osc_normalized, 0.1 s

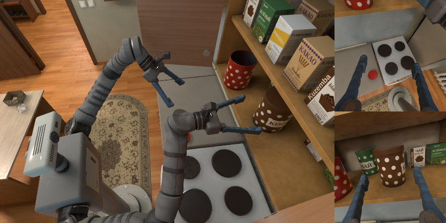R 760 -97 1524, 99 -11 0, -11 -99 0, 124. L 560 127 1458, 55 -41 -73, -59 -81 1, 124. Camera 412 -389 2040, 12 59 -80, 97 -25 -4

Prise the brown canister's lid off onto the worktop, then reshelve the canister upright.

[0.078, -0.011, -0.002, 0.000, 0.000, 0.000, -1.00, 0.000, 0.000, 0.000, 0.000, 0.000, 0.000, -1.00]
